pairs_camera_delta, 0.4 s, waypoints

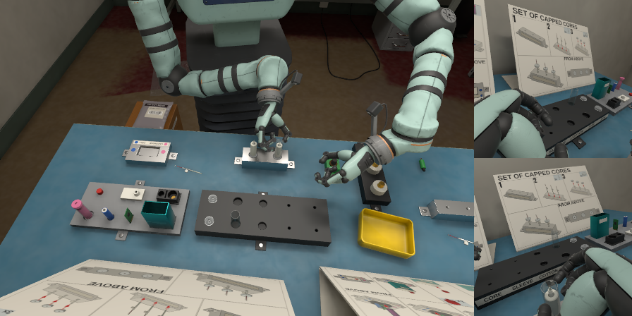R 108 -26 686, 52 85 11, -77 52 -37, 18, tips 13 17 91, 14 61 92, 5 36 62. L 178 23 615, -75 7 65, 39 -75 54, 16, tips 14 -19 90, 14 -59 92, 5 -36 62. Camera 618, -1 -59 -81

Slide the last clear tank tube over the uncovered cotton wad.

R: position x=-27 y=-8 z=-29 rotation rx=-0.4 ry=+0.0 rz=-0.6 grip=+1 thumb thumb_x=+0 thumb_y=+0 thumb_z=+0 index index_x=+0 index_y=+0 index_z=+0 middle middle_x=+0 middle_y=+0 middle_z=+0 | L: position x=+0 y=+0 z=+0 grip=+1 thumb thumb_x=+0 thumb_y=+0 thumb_z=+0 index index_x=+0 index_y=+0 index_z=+0 middle middle_x=+0 middle_y=+0 middle_z=+0
